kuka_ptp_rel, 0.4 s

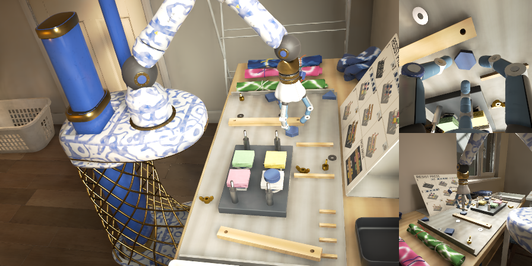R joints -28 38 -29 106 26 43 36, 513 42 60, 0 0 -100, 63 -78 1, 51, tips 0 -33 147, 29 16 146, -29 17 147. Torso joints 520. Base. Camera 604 -1027 830, -29 76 -58, 96 23 -18

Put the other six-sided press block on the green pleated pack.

PTP_REL {A1 1.78, A2 2.67, A3 2.27, A4 0.38, A5 1.41, A6 -3.25, A7 -2.56}
